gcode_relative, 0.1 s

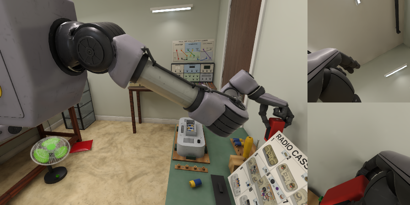R 335 -775 265, -31 -15 -94, -2 -99 16, 36, tips 15 21 124, 23 71 125, 5 72 125, -12 43 56, -28 40 51. L 311 270 381, 98 -14 -16, -17 -4 -98, 96, tips 15 12 123, 26 -105 124, 5 -106 125, -16 -106 122, -40 -102 103. Base. Camera -303 -409 590, 91 20 -35, 19 -98 -4

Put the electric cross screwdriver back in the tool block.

T1 G91 G1 X0.9 Y0.2 Z-2.7 A0.0 B0.0 C0.0 S21.1
